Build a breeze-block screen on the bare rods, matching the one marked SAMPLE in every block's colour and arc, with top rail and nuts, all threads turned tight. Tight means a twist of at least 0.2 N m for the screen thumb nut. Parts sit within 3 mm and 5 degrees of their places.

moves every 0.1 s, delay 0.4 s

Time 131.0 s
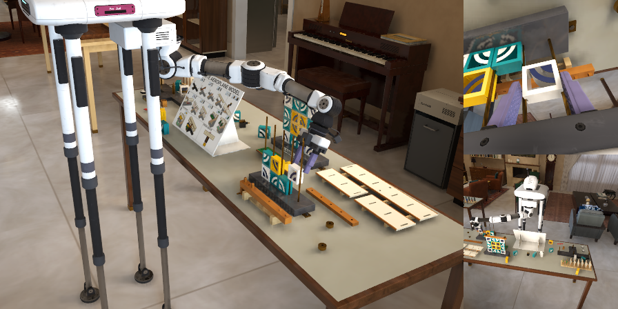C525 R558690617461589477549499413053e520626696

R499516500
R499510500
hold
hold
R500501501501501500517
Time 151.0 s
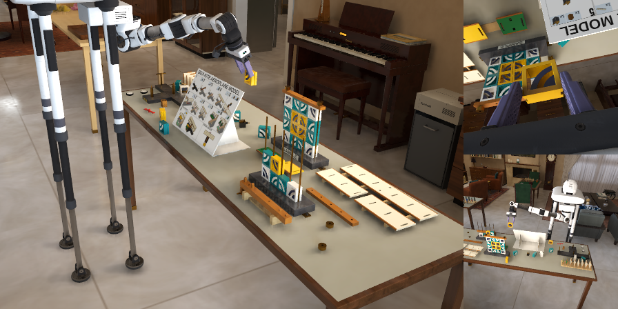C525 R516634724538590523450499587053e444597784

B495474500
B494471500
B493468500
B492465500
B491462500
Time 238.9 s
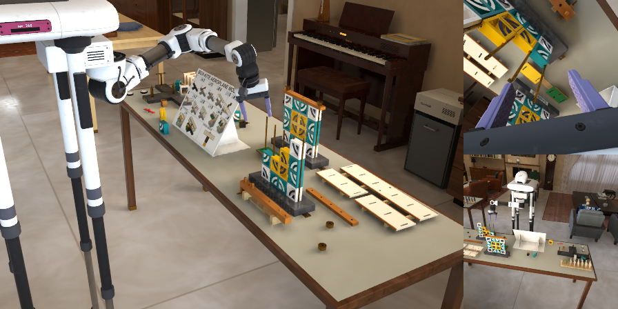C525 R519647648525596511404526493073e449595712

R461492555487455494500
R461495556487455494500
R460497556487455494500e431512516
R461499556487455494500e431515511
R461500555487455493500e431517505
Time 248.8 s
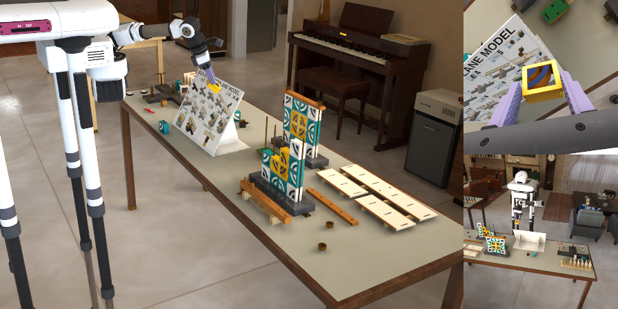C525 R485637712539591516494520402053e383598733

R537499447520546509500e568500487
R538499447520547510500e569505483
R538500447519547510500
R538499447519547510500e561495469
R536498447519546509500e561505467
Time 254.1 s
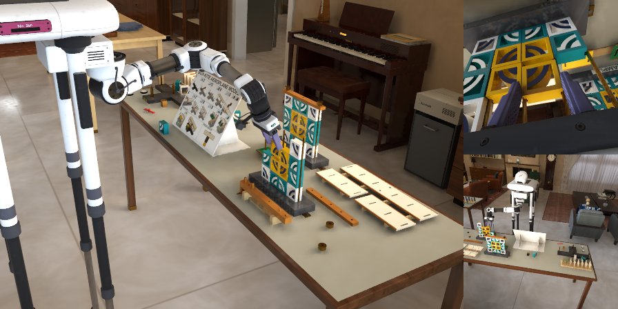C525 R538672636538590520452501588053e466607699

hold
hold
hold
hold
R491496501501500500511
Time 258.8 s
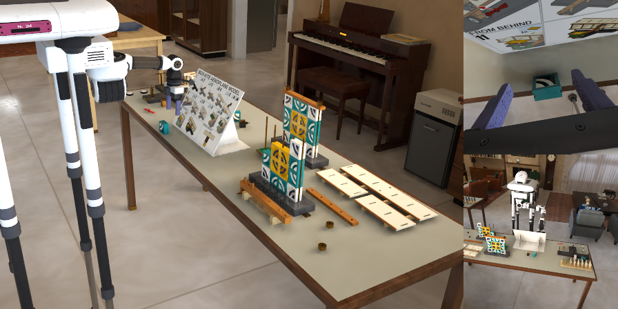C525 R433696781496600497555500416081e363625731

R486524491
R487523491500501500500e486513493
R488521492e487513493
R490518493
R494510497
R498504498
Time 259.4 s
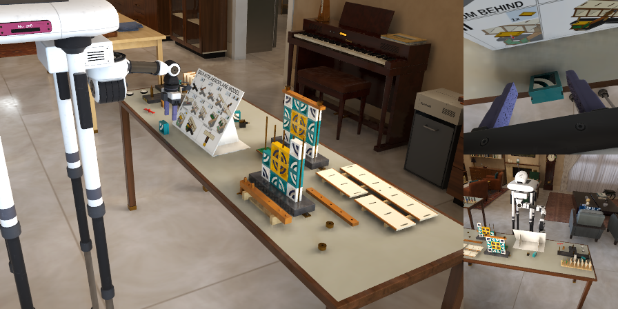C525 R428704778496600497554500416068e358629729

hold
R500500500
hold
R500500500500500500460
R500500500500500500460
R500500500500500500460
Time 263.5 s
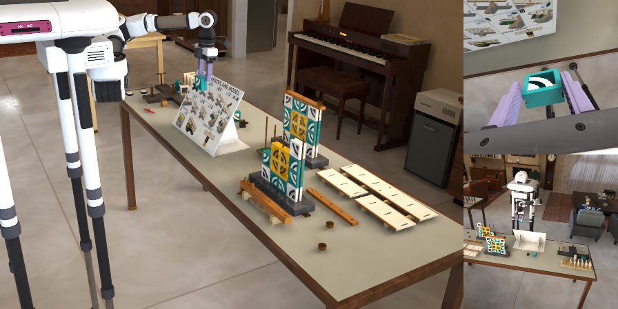C525 R479637714495600498551501414053e394589731

R544499448
R544500448500501499500e557503480
R544499448e560515479
R544500448e558514474
R544500448e554507467
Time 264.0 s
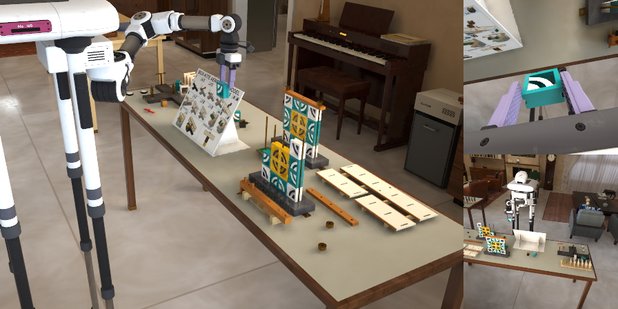C525 R499637690495600498551501414053e422585724

R544500448500501499500
R544499448
R544499449
R540500454
R534500460500501499500
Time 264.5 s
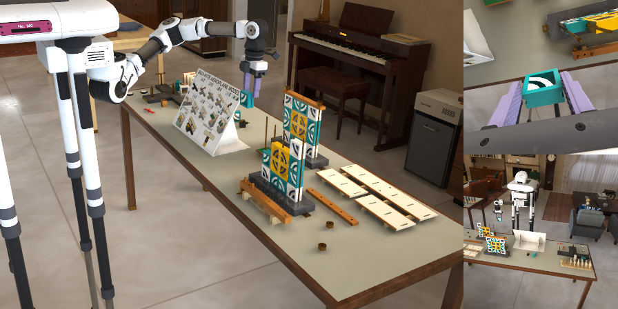C525 R521637664495600498550501413053e451589709

R526500469
R520500477
R517501482
R516503483
R515505483
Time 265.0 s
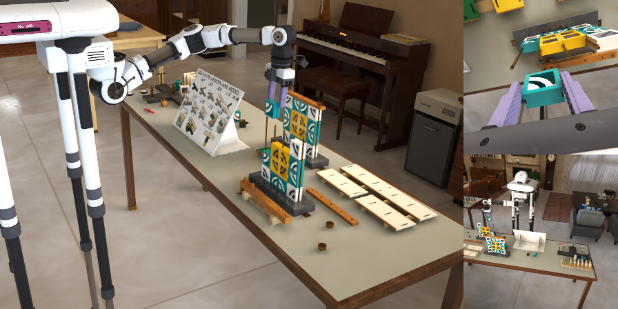C525 R541637640495600498549501413053e469591686

R514507484
R511511488
R508514492
R504510496
hold
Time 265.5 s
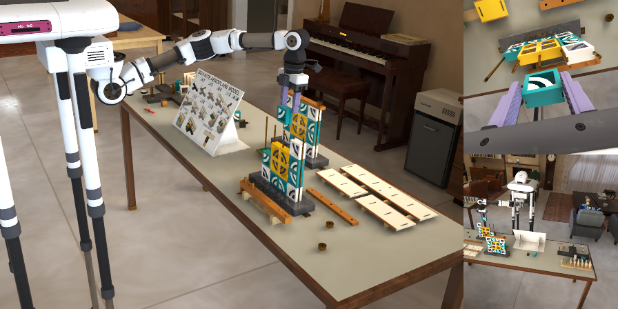C525 R550639630495600498548501413053e475594675

hold
hold
hold
R499503502499500500500
R499506503498501500500
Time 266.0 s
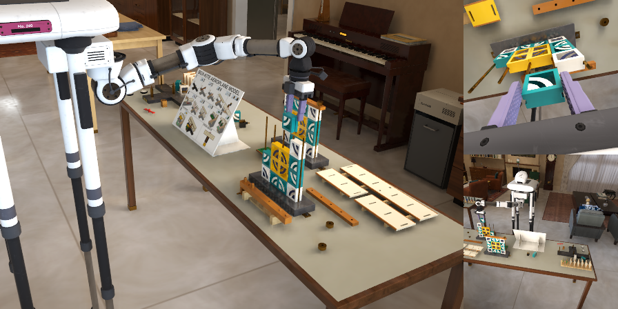C525 R552643628496600499549501413053e477596672

R499507503
R500505501
R500504499
R500504499
R500505500
R500505501
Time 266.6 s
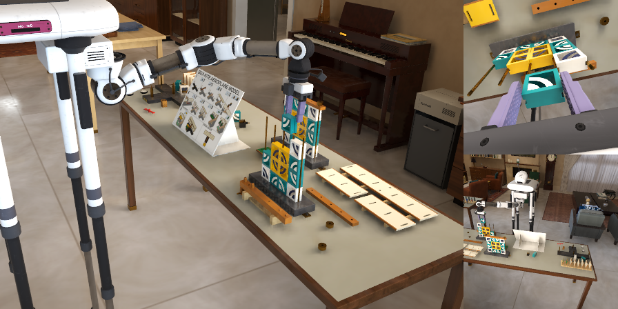C525 R552645629496600497548499412053e476597674

R500503500
hold
hold
R500500500
hold
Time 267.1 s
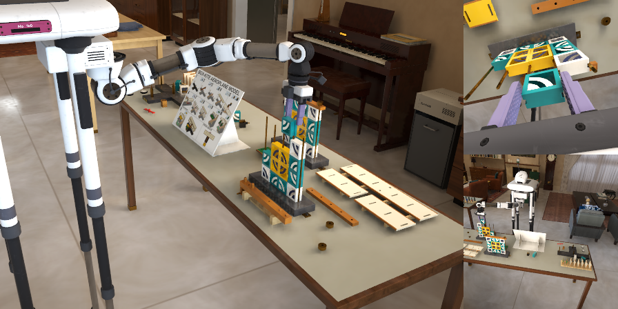C525 R552648629496600497548499412053e477598675

R500501500
R499502500
R499505500500500501500
R500508501
R500514500
R500519499
R500520499500500499500
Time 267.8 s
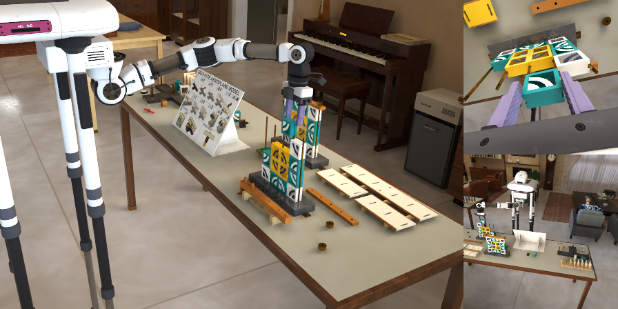C525 R552649629495600497548499412053e477599675

R500518500
R500513500
R500506500
hold
hold
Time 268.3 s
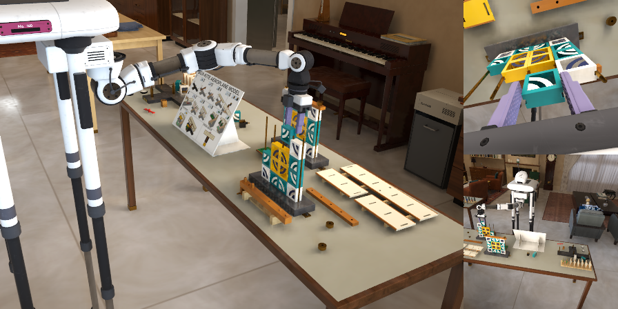C525 R552657628496600497548499412053e477603677

R500500500499500500517
hold
hold
hold
hold
hold
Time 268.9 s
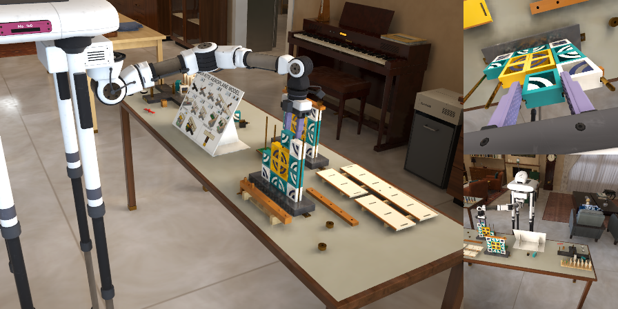C525 R552659628496600496548499412053e477604677

hold
hold
R504493508500498500511
R506487516501496500500
R498483526501493500500
R486484531501490499500
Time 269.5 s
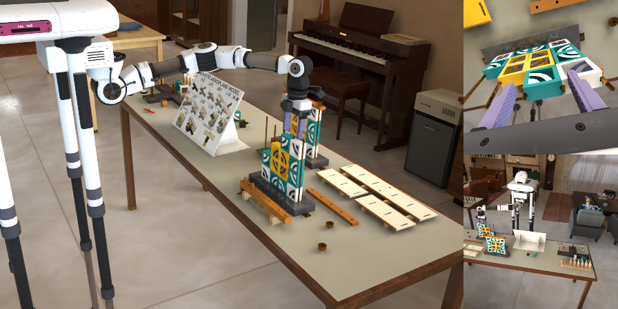C525 R552659628496600496548498412070e477604677

R474484540501486499500
R465484545501483499500
R459485549500481499500
R457487549500480499500
R456490550500479499500
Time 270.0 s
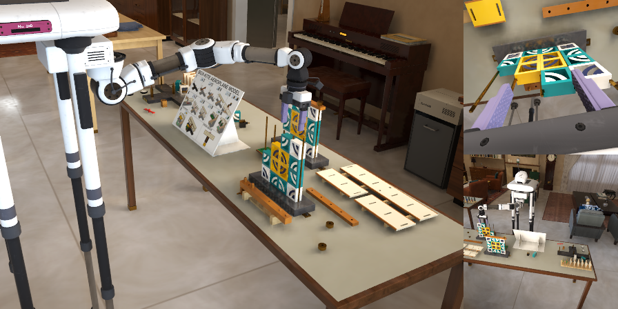C525 R548652641497600497560499420081e471598687

R455493550500480500500e450493543
R455496551500480500500e450506542
R455499552500479500500e448508538
R456500552500479499500e444503533
R455500552500479499500e441498527
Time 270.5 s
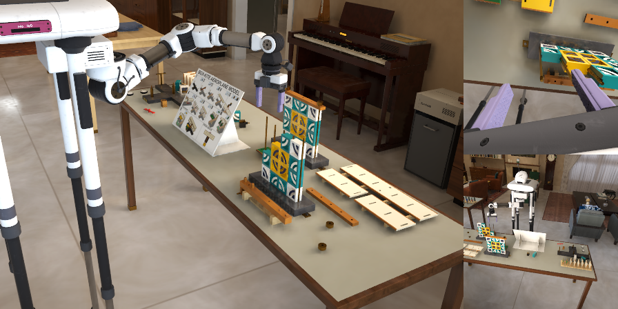C525 R529646664501600497581497442081e448591712

R455500551500480499500e440499522
R455500551499480499500
R455500551499480499500
R455500551499479499500
R457500548499480500500
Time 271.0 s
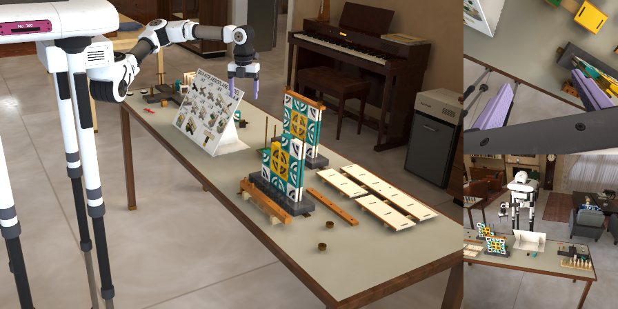C525 R507645689505600497597495475081e419592728

R461500544499482500500
R470500535499487500500
R479500525499490499500
R487500515500494500500
R491500509500496500500
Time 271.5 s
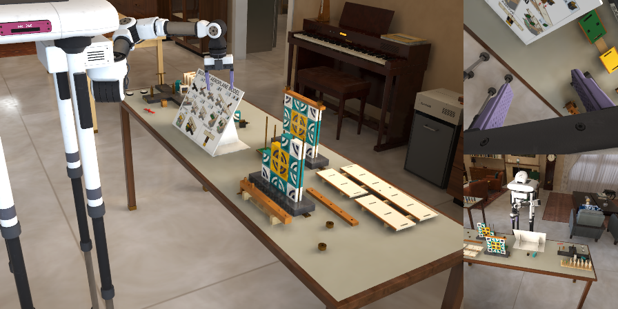C525 R484645714508600498599492510081e390593732

R496500505
hold
hold
hold
B501501500
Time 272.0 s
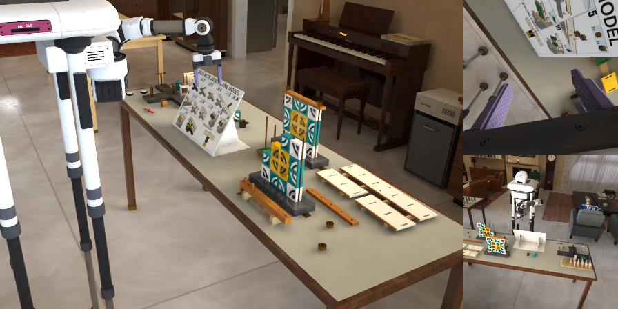C525 R476644724509600498597492523081e381593731

B503504500
B506508500
B510513500
B513517500
B516522500
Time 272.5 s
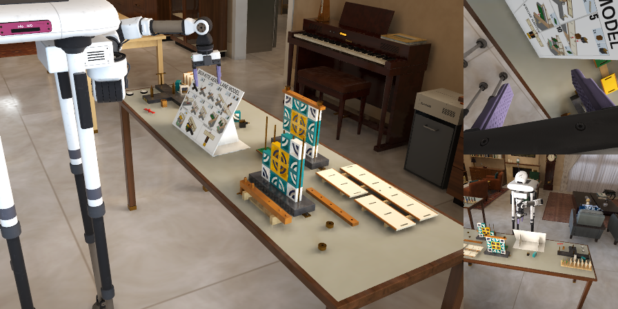C525 R476644725509600498597492523081e381593732

B519526500
B522530500
B525532500
B527535499
B529538499
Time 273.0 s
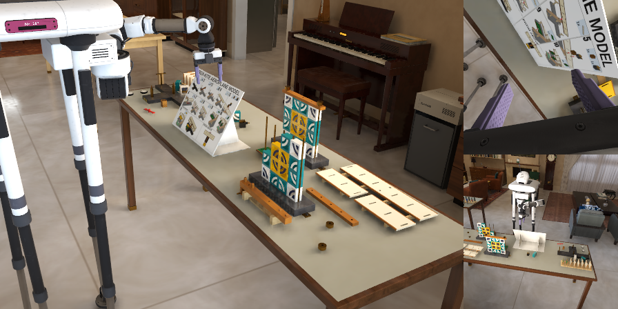C525 R477644736509600498597492523081e383593743

B530542500
B532544500
B534545500
B535546500
B535547500
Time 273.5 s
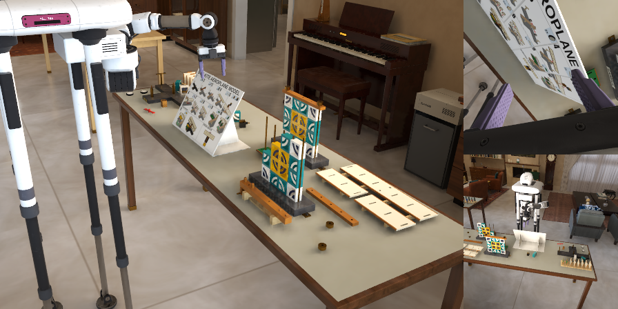C525 R481644759509600498597492523081e386593766

B535548500
R499500500 B535547500
B535547500
B535546499
B534545499
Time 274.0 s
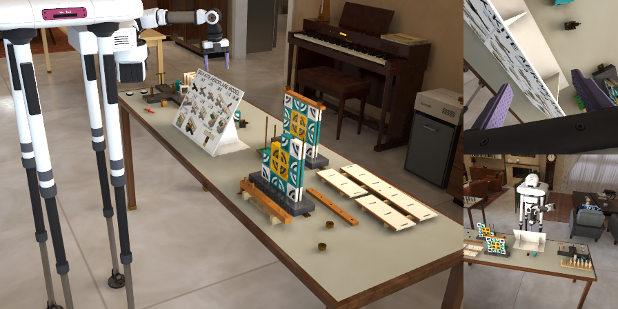C525 R484644788509600498597492523081e390593795

B532543500
B530541500
B528538500
B526535500
B524531500
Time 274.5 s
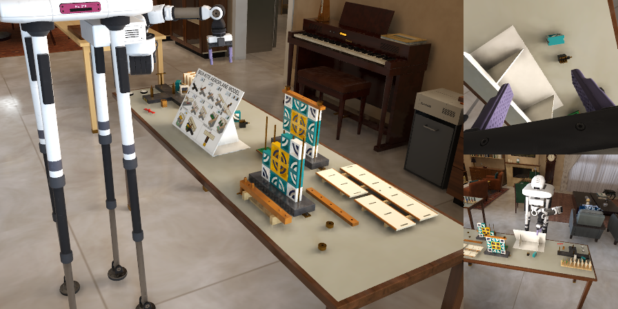C525 R488645819509600498597492523081e394593823

B521528500
B518525500
B515521500
B512516500
B509511500
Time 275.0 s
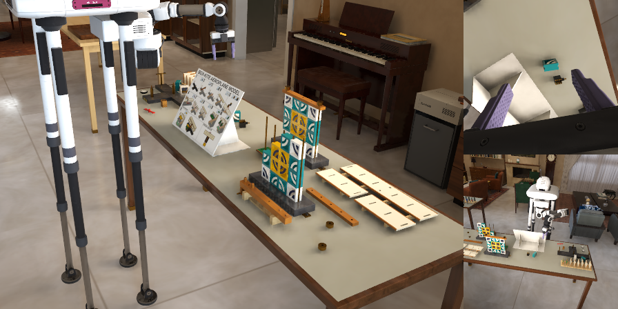C525 R491645838509600498597492523081e396593844

B506507500
hold
hold
hold
R496502503500498500500
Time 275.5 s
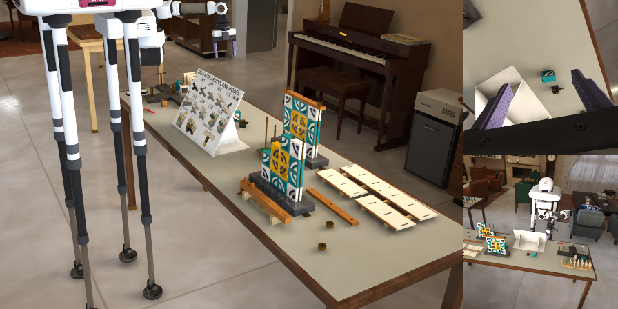C525 R492645847509600498597492523081e398593854

R492504509500497500500
R488507514499495500500
R484509518499493499500
R475514528499489499500
R467518537499485499500
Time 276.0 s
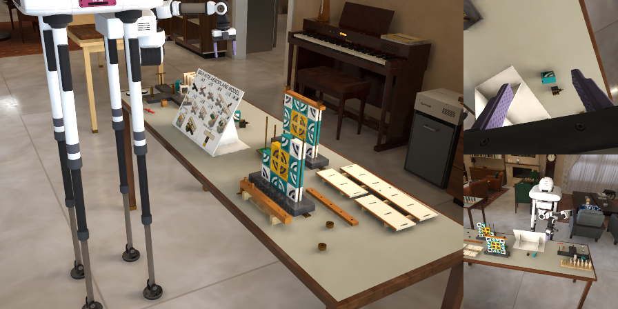C525 R491645849509600498596492525081e396594854

R461521544499482499500
R458522546498481498500
R457522547498481498500
R457523548498481498500e471519492
R458523547498481499500
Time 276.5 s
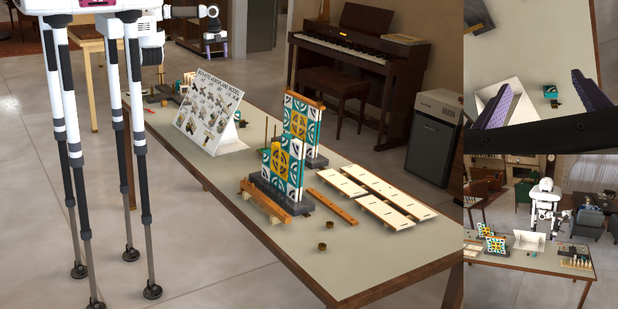C525 R478653864511599498589491545081e382598852

R458523547498481499500
R457522547498481499500
R457522548498481498500
R457523548498482498500
R458523547498482498500
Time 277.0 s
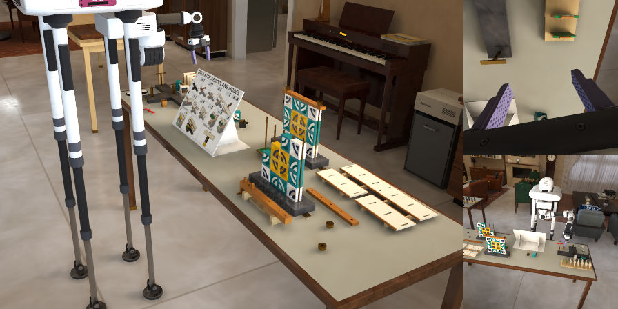C525 R456664888515599498569491572081e368607848

R458522547497481499500
R458521547497481499500
R460521545498482499500
R463520542498483498500
R470517535498486499500
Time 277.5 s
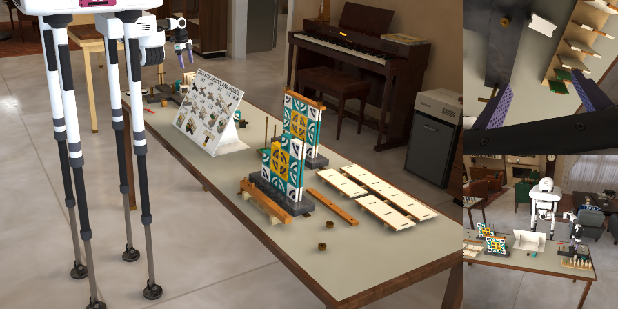C525 R433677914519598498539495592081e363614846

R477514527499489499500
R483512522499492499500
R485513520499492499500
R487515519499493500500
R489517517500493500500
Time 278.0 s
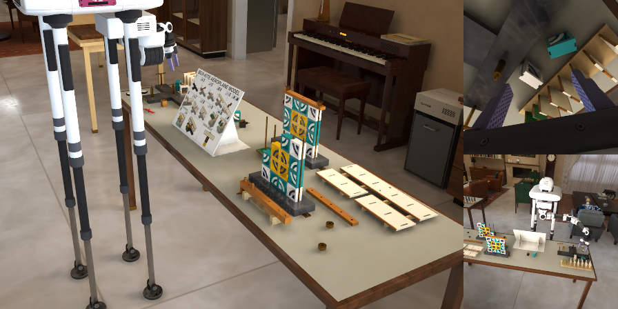C525 R417686932522598499514498599081e369621850

R493520512500495500500
R498520507500497500500
R501513503
hold
R499500501
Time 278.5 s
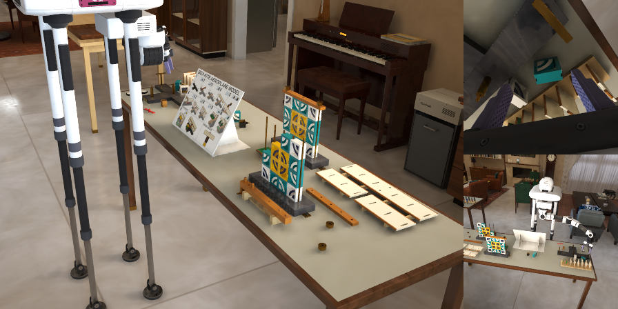C525 R411695940522597499504500600081e376627853

hold
hold
R506509500500502500487
R510518501500503500500
R513524501500503500500
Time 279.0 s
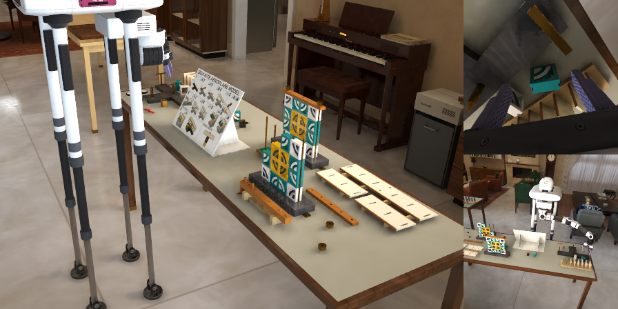C525 R411697941522597499503500600081e378629854

R513523501500503500500
R512519500
R510516500
R505509500
R503504500
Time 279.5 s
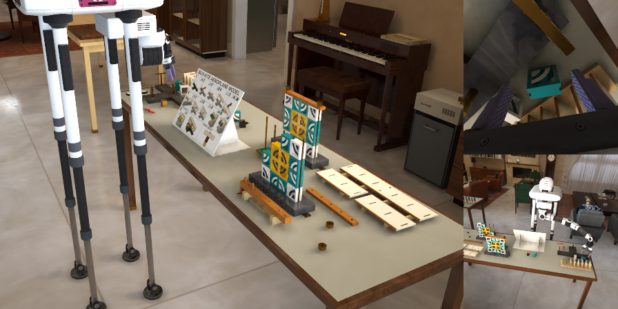C525 R416706941522597498507500600068e383633855

hold
R500500500
hold
hold
R500500500500500500460
R500500500500500500460
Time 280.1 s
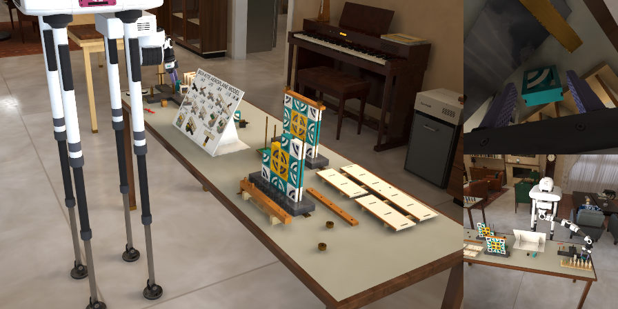C525 R418710941522597498508500600068e385635856

R500500500500500500460
hold
R500500500500500500460
R500500500500500500490
R500500500500500500490
R500500500500500500490
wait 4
R500491500
R500482500
R500472500
R500468499
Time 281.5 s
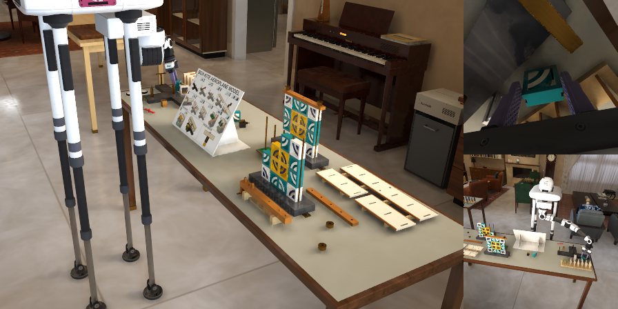C525 R418710941522597498508500600053e385635856

R500465499
R500464500
R500469500
R501478500
R500489500
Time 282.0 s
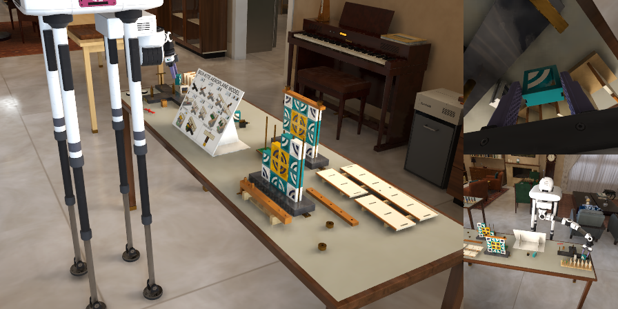C525 R418697941522598498508500600053e382628855

R500496500
hold
hold
B500498500
B500491500
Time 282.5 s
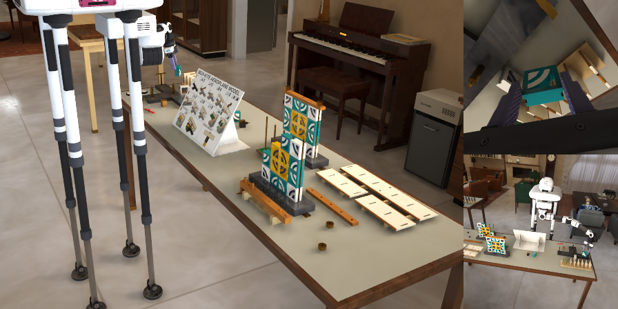C525 R418687941522597498508500600053e381623855

B501482500
B501472500
B501466500
B500463500
B500464500
B500467500
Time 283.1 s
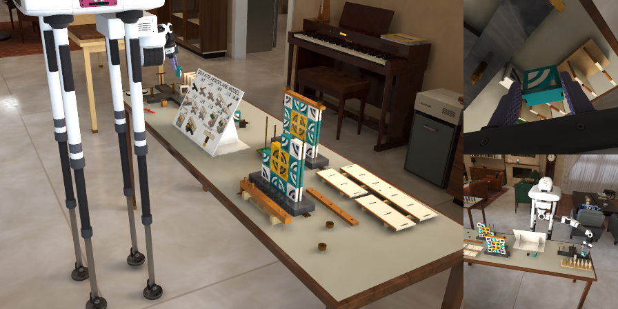C525 R421688936522597498508500600053e384623850

B501474500
B501483500
hold
hold
hold
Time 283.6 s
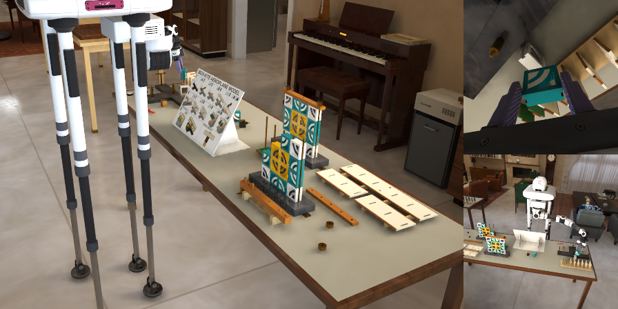C525 R430687920522598498508500600053e393623835

R500500500500500499500
R501499499
hold
hold
R500499499
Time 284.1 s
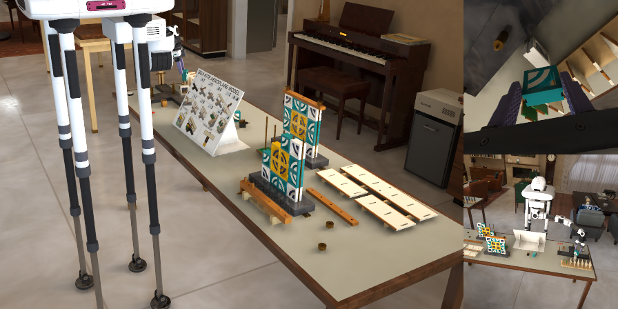C525 R431688919523597498508500600053e394623834

R502497496
R504493490
R507487481
R511481472
R516474461
R520469453
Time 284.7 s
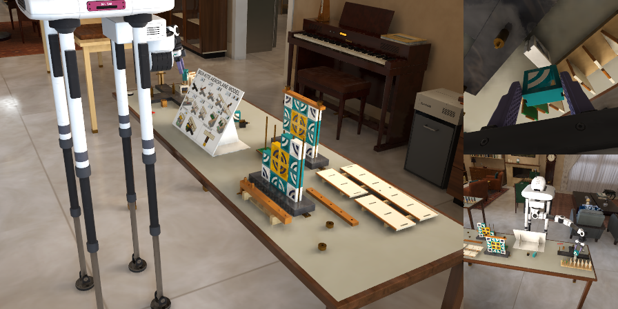C525 R432687918523597498508500600053e391623833

R522466448499500500500
R522465446
R523464446
R523464446
R523464446e488478485
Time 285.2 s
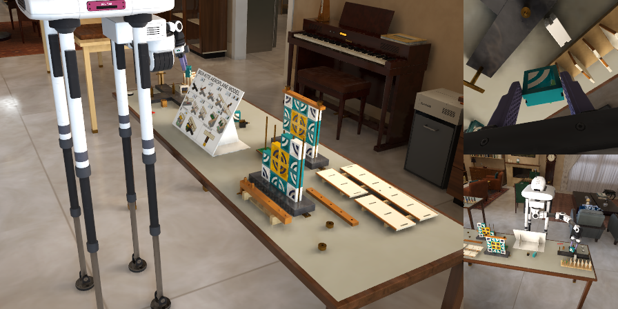C525 R439675901523597500508499600053e375613824

R523464446
R523464446
R523464446499501500500
R524465445499502500500
R524468444500504501500e502479492
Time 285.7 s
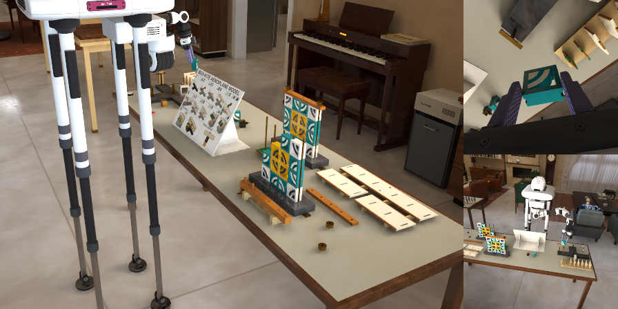C525 R450657874523597499508499600053e367601816

R525473442501509501500e504483495
R525478440501513501500e508498506
R526484439502518502500e513502512
R526489438503522503500e519499515
R526494437503527504500
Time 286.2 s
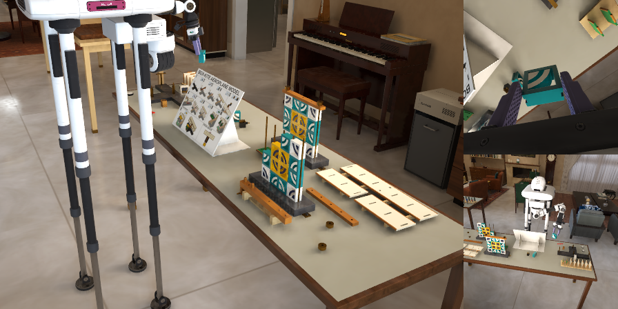C525 R461640846522598499511498599053e367589810

R526497436503529504500
R526499436502530504500e542500527
R526499436502531503500e551505530
R527499436501531503500e558499526
R526499436501531503500e563487517
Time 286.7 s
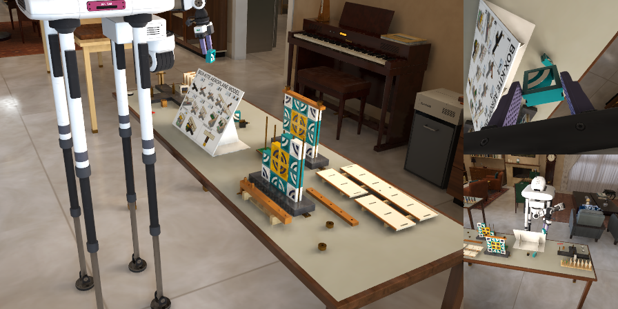C525 R475634812515599498551494586053e377586817

R526499435501531503500e571490515
R526499436501531503500e581499514
R526500437500530503500e585499506
R526500437499530503500e589504499
R525499436499530503500e590507491
